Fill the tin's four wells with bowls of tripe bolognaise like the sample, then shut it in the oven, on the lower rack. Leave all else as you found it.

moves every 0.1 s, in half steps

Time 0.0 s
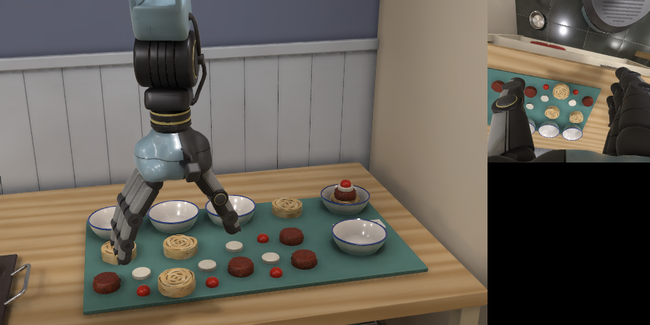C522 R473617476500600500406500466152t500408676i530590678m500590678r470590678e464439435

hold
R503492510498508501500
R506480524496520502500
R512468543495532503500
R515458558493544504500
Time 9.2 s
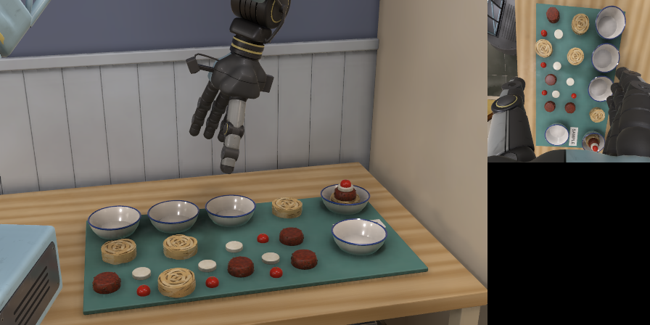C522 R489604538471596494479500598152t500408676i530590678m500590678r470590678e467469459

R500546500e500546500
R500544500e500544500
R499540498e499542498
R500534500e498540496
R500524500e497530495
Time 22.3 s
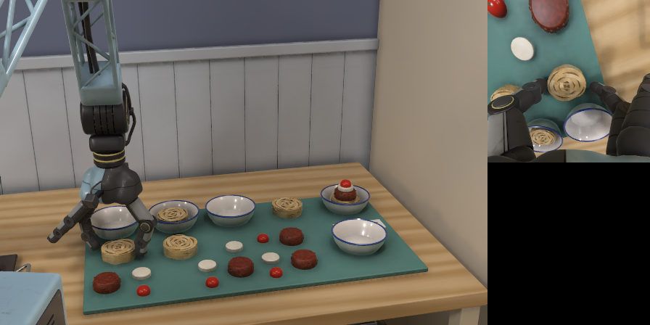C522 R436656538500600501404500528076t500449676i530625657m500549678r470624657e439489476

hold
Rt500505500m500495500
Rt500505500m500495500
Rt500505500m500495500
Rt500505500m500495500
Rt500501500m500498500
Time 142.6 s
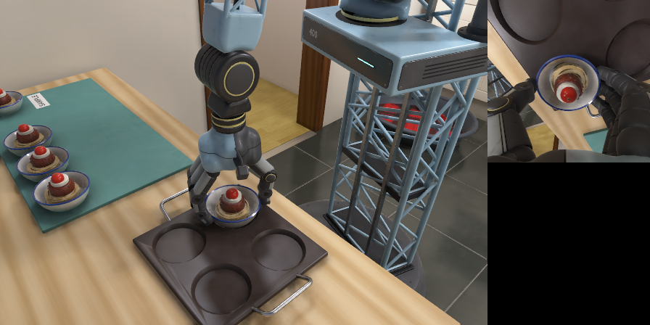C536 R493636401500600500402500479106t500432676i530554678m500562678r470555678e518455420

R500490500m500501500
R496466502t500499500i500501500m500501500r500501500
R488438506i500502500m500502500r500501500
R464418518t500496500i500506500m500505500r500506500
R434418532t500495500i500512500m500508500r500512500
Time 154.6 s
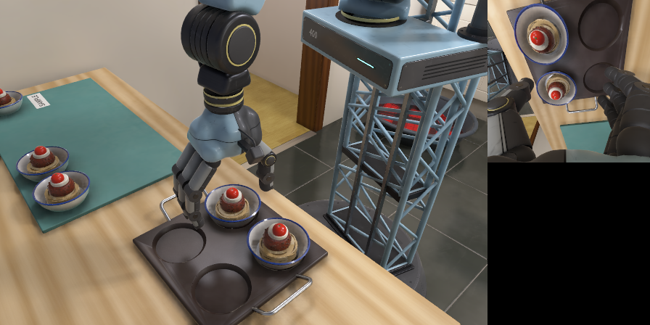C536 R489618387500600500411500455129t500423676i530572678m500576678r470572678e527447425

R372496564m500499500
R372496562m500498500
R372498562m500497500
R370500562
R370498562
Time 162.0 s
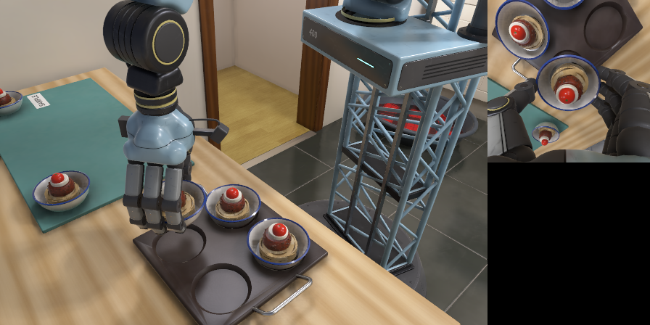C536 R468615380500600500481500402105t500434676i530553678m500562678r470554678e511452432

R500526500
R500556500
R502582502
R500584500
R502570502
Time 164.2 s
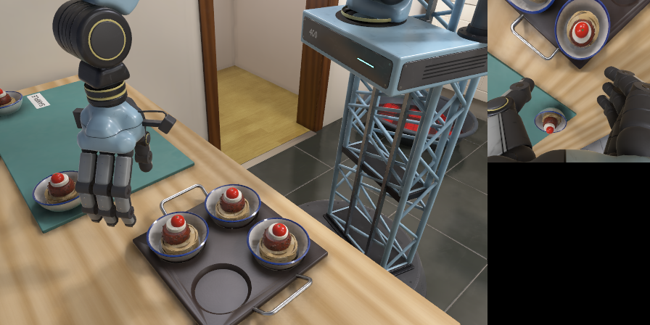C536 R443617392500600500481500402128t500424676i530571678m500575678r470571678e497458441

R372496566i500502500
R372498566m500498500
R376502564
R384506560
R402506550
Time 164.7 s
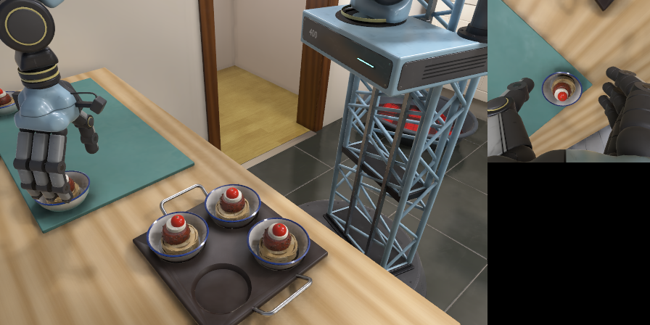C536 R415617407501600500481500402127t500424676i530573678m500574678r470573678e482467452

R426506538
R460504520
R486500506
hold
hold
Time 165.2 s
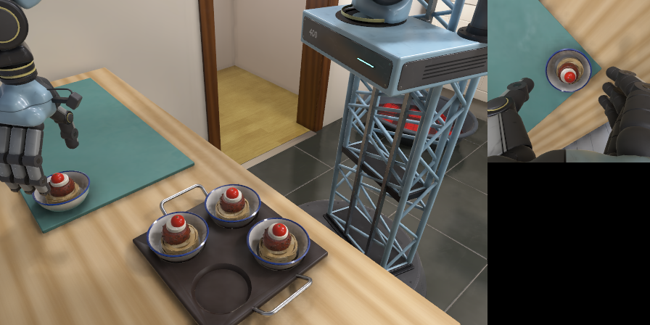C536 R402618413500600500481500402127t500424676i530573678m500574678r470573678e477472455

hold
R500524500
R500546500
R502566500
R500566500
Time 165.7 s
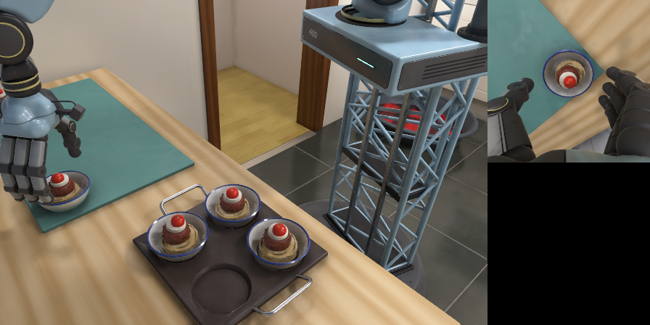C536 R402626413500600500481500402127t500424676i530573678m500574678r470573678e475476454

R502556500
R500540500
R500518498
R502506500
hold
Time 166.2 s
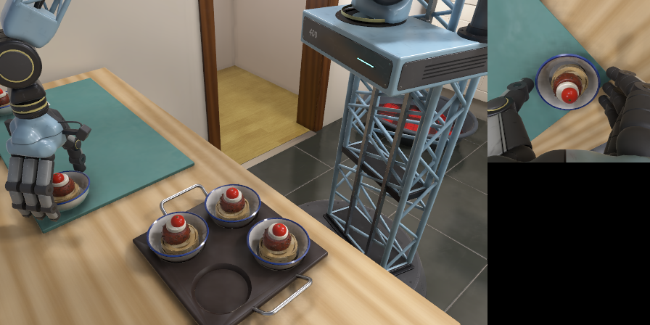C536 R402635413500600500481500402127t500424676i530573678m500574678r470573678e472482452

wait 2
Rt500504500i500497500m500497500r500497500
Rt500505500i500495500m500496500r500496500
Rm500495500r500496500
Rt500503500i500495500m500495500r500496500
Rt500502500i500495500m500495500r500496500
Rt500503500i500495500m500495500r500496500
Rt500503500i500495500m500495500r500495500
Rt500504500i500495500m500495500r500495500
Rt500502500i500495500m500495500r500495500
Rt500499500i500495500m500499500r500495500
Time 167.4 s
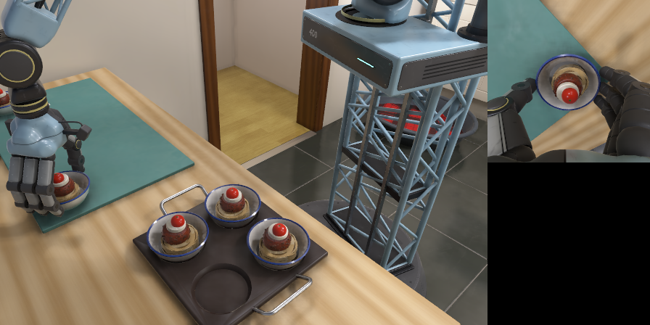C536 R402635413500600500481500402109t500431676i530561678m500563678r470562678e472482452

Ri500495500m500501500r500495500
Ri500495500r500495500
Ri500495500r500495500
Ri500495500r500495500
Ri500500501r500495500
Ri500501500r500495500
Rt500508500i500498500m500499500r500499500
Rt500511501i500496500m500497501r500499500
Rt500514501i500495500m500495501r500497500
Rt500512501i500494500m500495500r500495500
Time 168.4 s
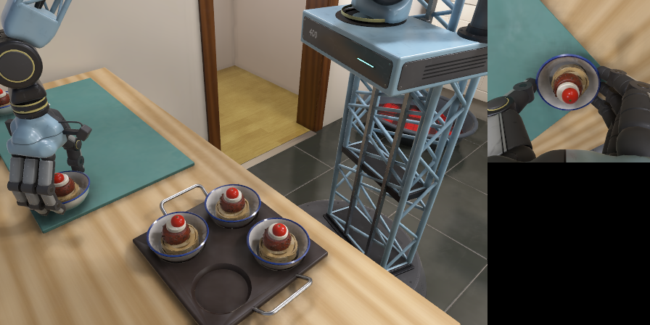C536 R402635413500600500481500402107t500433676i530555678m500563678r470554678e472482452

R502488498r500494500
R504468496
R508440494
R514418492
R536414478
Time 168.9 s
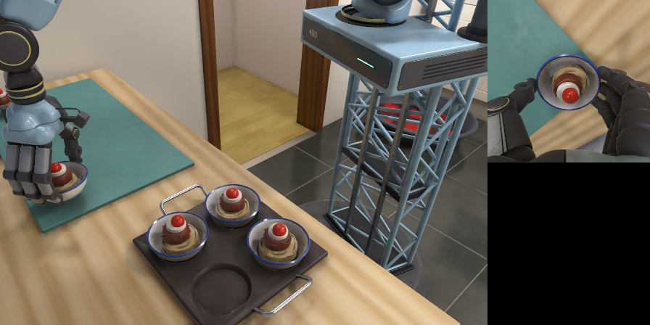C536 R404625412500600500481500402107t500433676i530555678m500563678r470554678e476475453

R566430456
R596454434
R612476422
R618490420
R620494420
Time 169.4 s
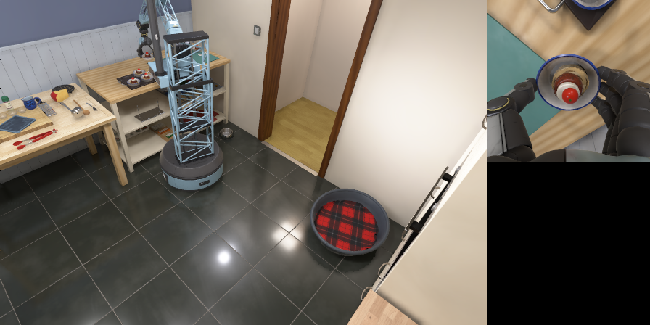C542 R280788943500600501400500508107t500433676i530555678m500563678r470554678e336635885

R434494372
R434494372
R434496374
R434496374
R434496374
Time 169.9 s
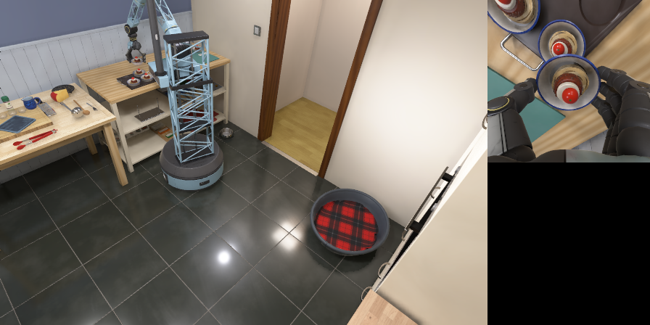C542 R264788911500600500400500508107t500433676i530555678m500563678r470554678e325629869

R434498374e451490432
R439500381498498500500
R445502393
R455504413
R464506430
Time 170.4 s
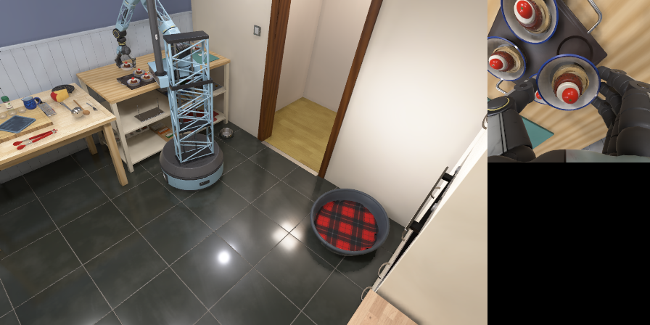C542 R249788882500600500400500507107t500433676i530555678m500563678r470554678e315628854

R475504451
R489500477
hold
hold
hold
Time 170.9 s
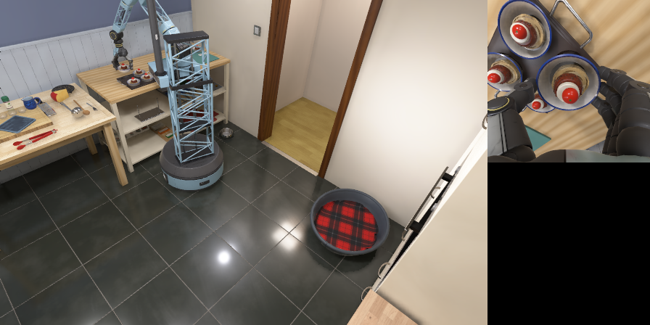C542 R246789876500600500400500507107t500433676i530555678m500563678r470554678e312628851

R500526500
R500556500
R500582500
R500584500
R504570500
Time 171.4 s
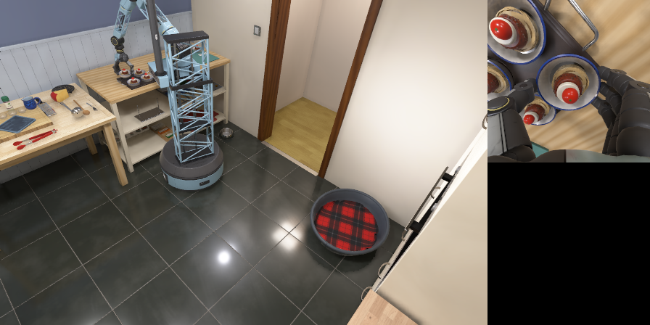C542 R246801876500600499400500507107t500433676i530555678m500563678r470554678e305637854

R502550500
R500524500
hold
hold
hold
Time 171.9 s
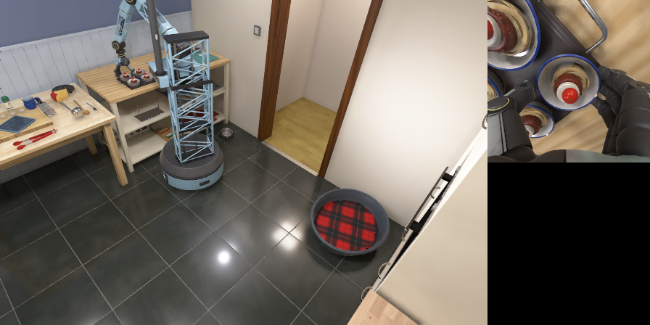C542 R246810876500600500400500507106t500433676i530555678m500563678r470554678e302641856

Rt500508501i500495500m500497501r500496500
Rt500503500i500498500m500499500r500499500
R500496500t500499500i500501500m500501500r500501500
R500490500
R500466500t500499500i500501500m500501500r500501500
R504440502t500499500i500501500m500501500r500501500
R517420510500494500500t500497500i500503500m500503500r500504500
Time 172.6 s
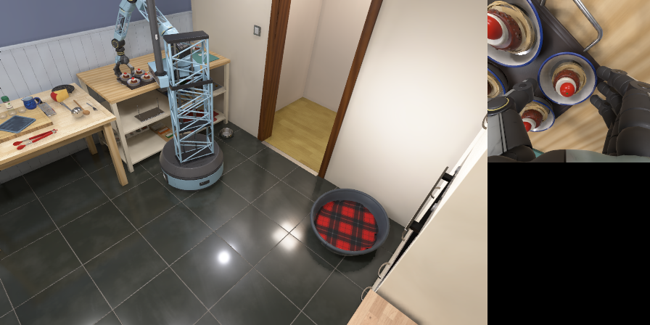C542 R246804876500600500400500507110t500431676i530557678m500564678r470555678e305637855

R540422525500486498500t500495500i500509500m500507500r500509500
R567448546500474496500t500494500i500513500m500509500r500514500
R590478560502464496500t500494500i500513500m500509500r500514500
R603500566501458494500t500497500m500505500
R605502568501456494500t500499500m500501500
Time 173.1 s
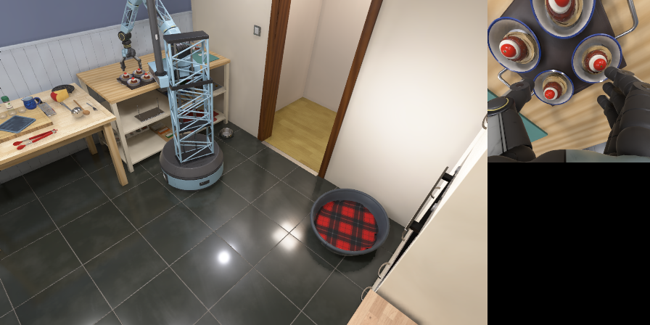C542 R263793887502600501402502483127t500425676i530571679m500575678r470571679e320627860

R605502568501456494500m500498500
R605500568503458494500
R605500566503458494500m500498500
R603500566503458494500
R601502566503460494500
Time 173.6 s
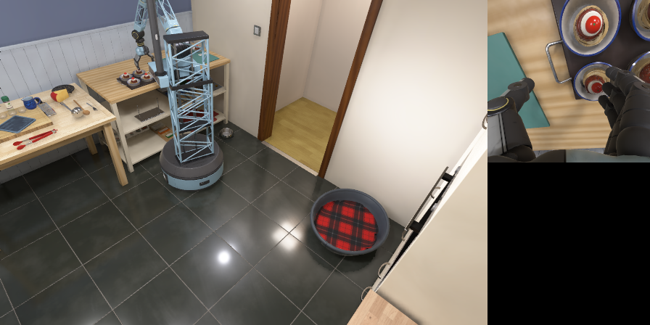C542 R289793904505600504415507447125t500425676i530572679m500573678r470573679e335624871

R596502563502462496500
R581500551502468496500
R562500539500476496500
R532500522
R511500507500496498500
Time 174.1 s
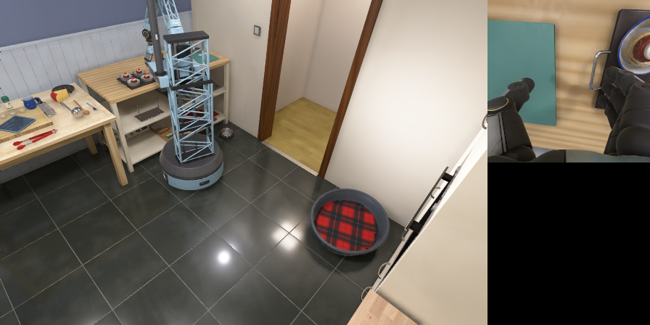C542 R307794916507600506431509428124t500425676i530572679m500573678r470573679e347624878

hold
hold
hold
R498500502
R498500504 B498500500
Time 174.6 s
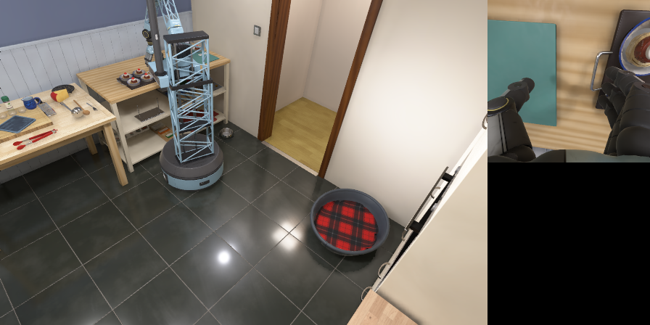C542 R307794916507600507431510428124t500425676i530572679m500573678r470573679e347623877

R495500508 B496500500
R495498509 B494500500
R495498511 B493500500
R492500515 B491500500
R492500519 B490500500
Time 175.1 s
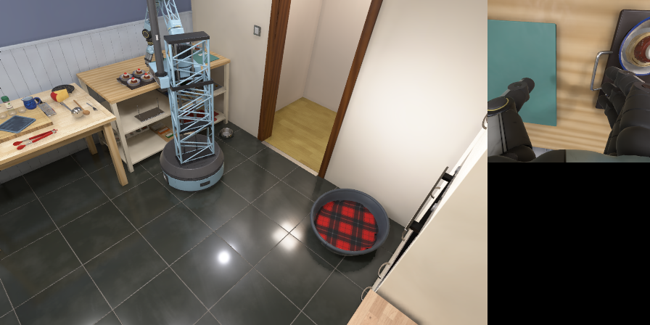C542 R307794916507600507431510428124t500425676i530572679m500573678r470573679e348625876

R490500521 B488500500
R487500523 B487500500
R485500525 B485500500
R485498527 B484500500
R485500528 B483500501
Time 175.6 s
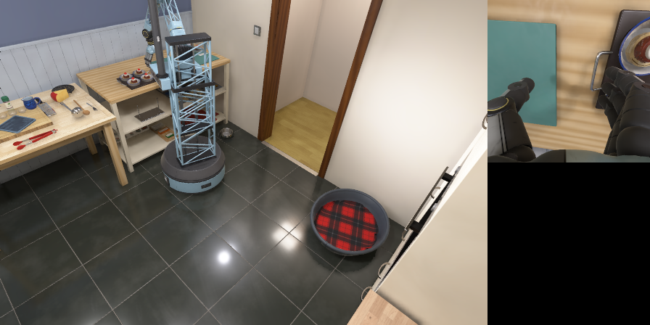C542 R307793916507599507431510428124t500425676i530572679m500573678r470573679e351627873

R485500530 B483500501
R483500530 B483500500
R483500530 B482500500
R483500530 B482500500
R485500530 B482500500
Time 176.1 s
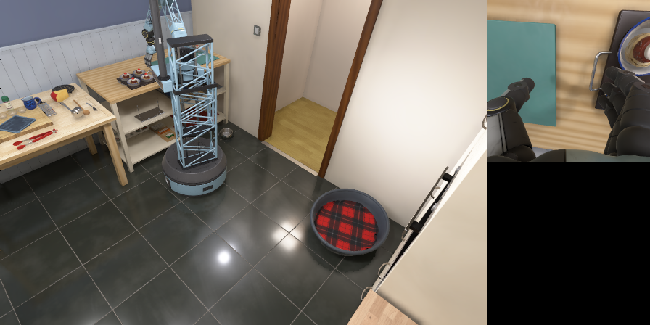C542 R307794916507599507431510428124t500425676i530572679m500573678r470573679e355631869

R485500530 B483500500
R487500529 B484500500
R487500527 B485500500
R485500525 B485500500
R485500525 B486500500
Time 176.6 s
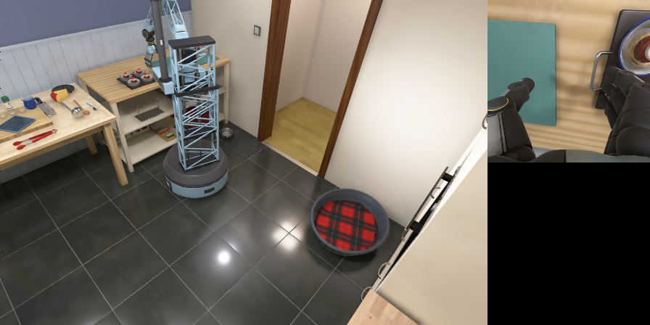C542 R307794916507600507431510428124t500425676i530572679m500573678r470573679e358634866

R488498521 B487500500
R490500519 B489500500
R492502515 B491500500
R493500511 B493500500
R495500509 B495500500
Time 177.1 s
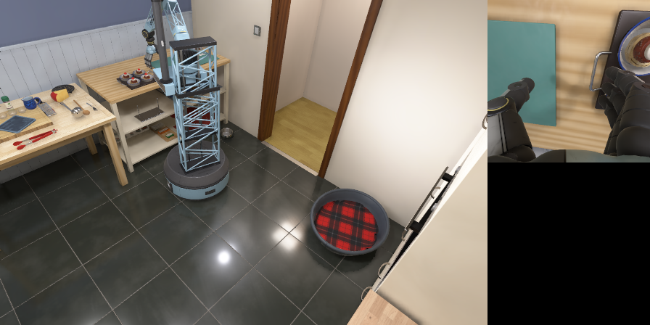C542 R307794916507599507431510428124t500425676i530572679m500573678r470573679e360637863

B496500500
hold
hold
R500498502
hold
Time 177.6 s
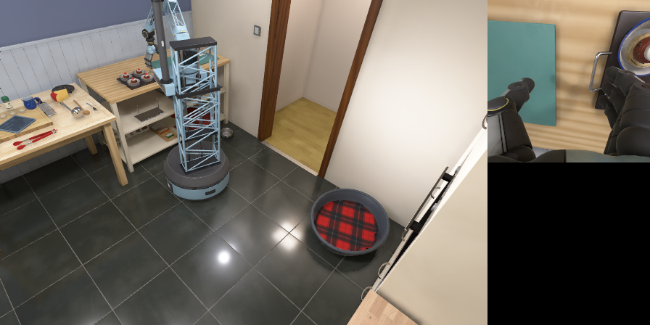C542 R307794916507599507431510428124t500425676i530572679m500573678r470573679e360637862

hold
hold
R500524500
R500550500
R500572500
R500574502
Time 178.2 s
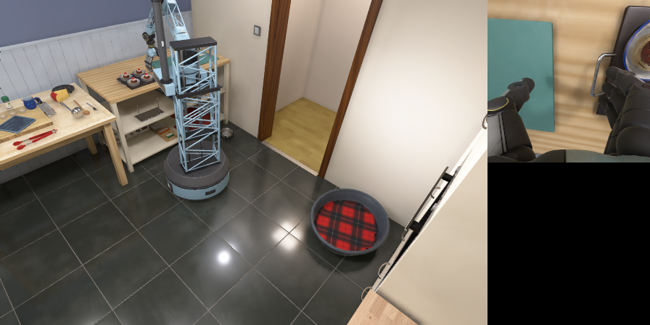C542 R307800916507599507431510428124t500425676i530572679m500573678r470573679e357642865

R502562500
R502544498
R507524491500506500500
R514508481500514500500
R523500470500522500500
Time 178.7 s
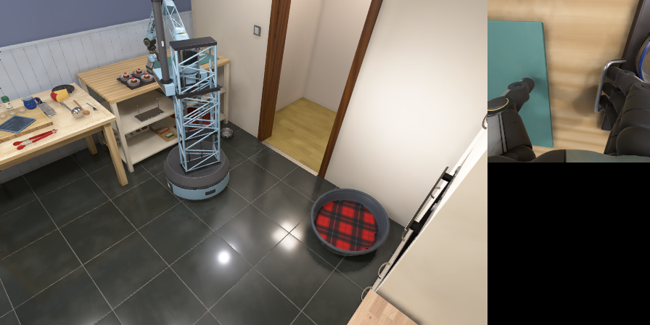C542 R308812914508599506428510431124t500425676i530572679m500573678r470573679e353648868

R528498461502528500500
R535500454500534500500
R540500446500538500500i500501499
R543500442498540500500
R541500438498540500500
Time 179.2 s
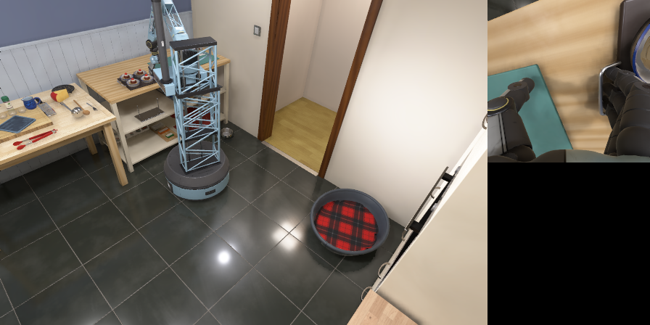C542 R317812903509600505411510456125t500425676i530572678m500573678r470575678e351641862

R538500434498536498500t500501500r500497500
R536500430500534498500
R533500423500532498500i500504500r500494501
R531500421498534500500i500506499r500493501
R525502420498532500500i500508499r500492501
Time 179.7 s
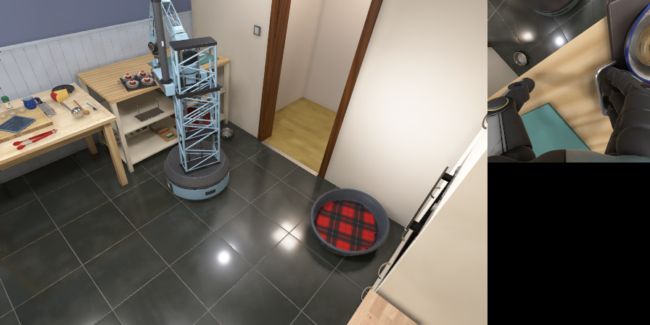C542 R326812886510600501402510485124t500425676i530567679m500573678r470577677e348635853

R521502420500532500500i500509499r500491501
R515500417500532498500i500511499r500489502
R511500417500534498500i500512498r500488502
R509500419500534498500i500514498r500487502
R505502418500534498500i500516497r500486502
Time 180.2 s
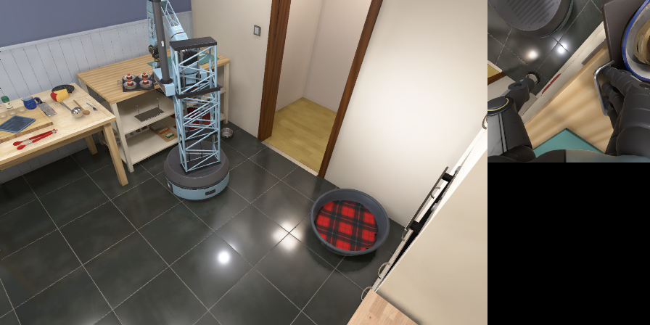C542 R330812866510600498401510513124t500426676i530565679m500573678r470578677e343631844

R497502417500534498500i500517497r500485503
R493500417500534498500i500519497r500484503
R491500418500534498500i500520496r500483503
R489500418498534498500i500521496r500483503
R483500420498534496500i500522495r500482503
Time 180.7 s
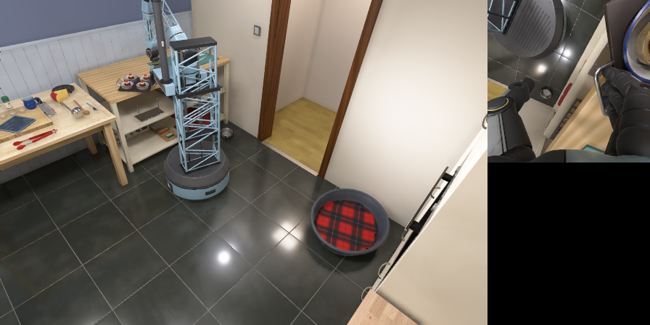C542 R329811845510599495409511539124t500426676i530566679m500573678r470576677e337629834

R479500421498532496500i500523495
R475500421498530496500i500524494r500482502
R472500422498528496500i500524494r500482502
R468498424496528496500i500523494r500481502
R464498426496528496500i500523494
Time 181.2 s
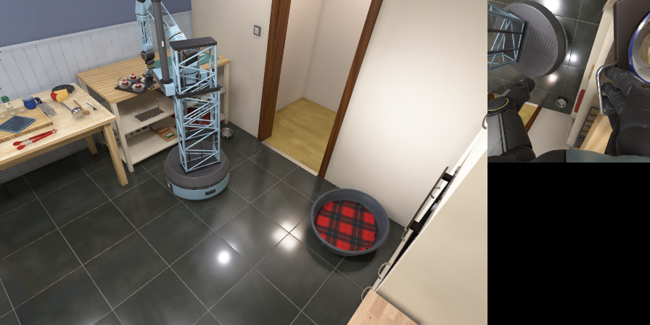C542 R323811826511599491421514559124t500426676i530571678m500573678r470574678e329628823

R462498427496528496500
R466498428496526496500r500482502
R484496428495518493500
R508496430495510493500
R530496443493502493500i500516495
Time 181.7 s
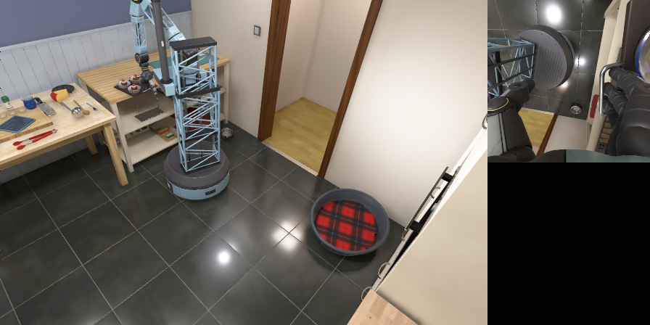C542 R317810808513598486432519571123t500426676i530579677m500573678r470573678e325628814

R541496456493498493500i500512496r500482503
R540496470495496493500i500508497
R530496479496496496500i500504499
R520498486i500501500
Ri500499500r500488501
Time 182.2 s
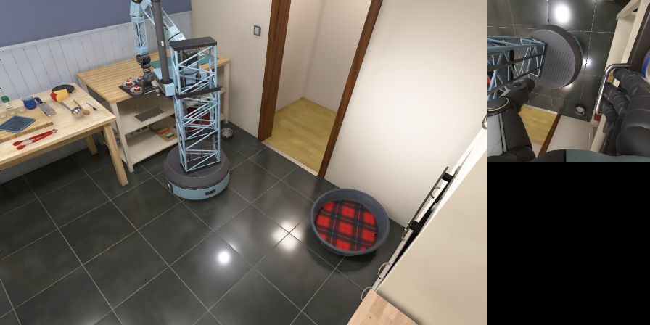C542 R325809800517597482430525567124t500426676i530584675m500573678r470567679e325627813

Ri500497501r500491501
Ri500495501r500492500
Ri500493502r500494500
R502488502502502500500t500495500i500498502m500504500r500500501
R500468504504502502500t500492500i500503502m500508500r500505501
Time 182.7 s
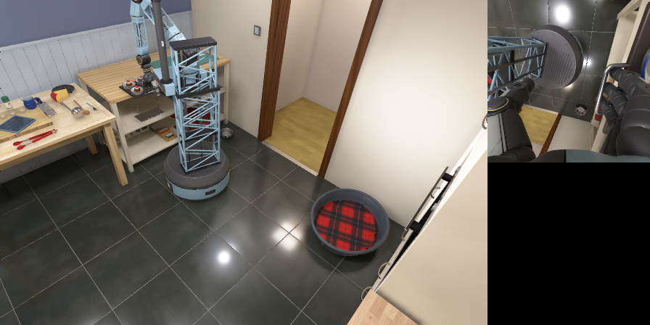C542 R325809800517597482430525567124t500425676i530579677m500573678r470566679e325627813

R496440504506500505500t500490500i500508501m500511500r500511501
R494414497t500492500m500509500r500512500
R487400487500504500500t500494500i500502500r500511499
R468398466492516495500r500507498
R447402448487526492500e565452443
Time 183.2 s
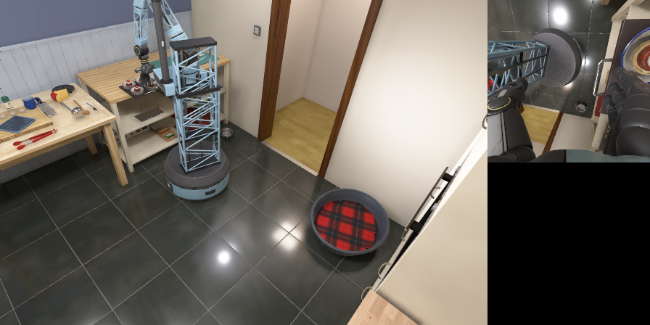C542 R323791799515597483432522570149t500413676i530586678m500586678r470583679e343611800

R433410430485532490500e546468451
R428416422483536488500
R431420418481538488500
R435420416479538490500
R444420409477536489500
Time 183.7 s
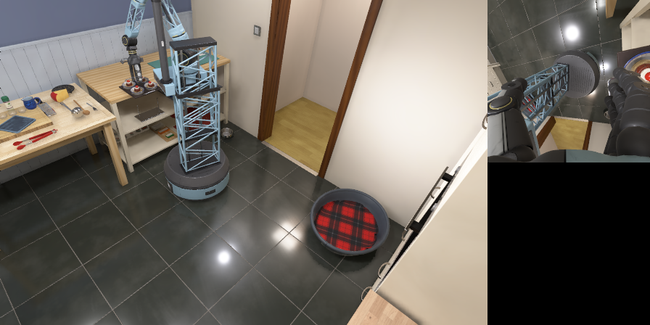C542 R305767778515592465460539583150t500412676i530586678m500586678r470585678e353604791

R452420406469532489500
R462424403455524487500
R469428402445516488500
R475430399439512489500
R481430395437512489500
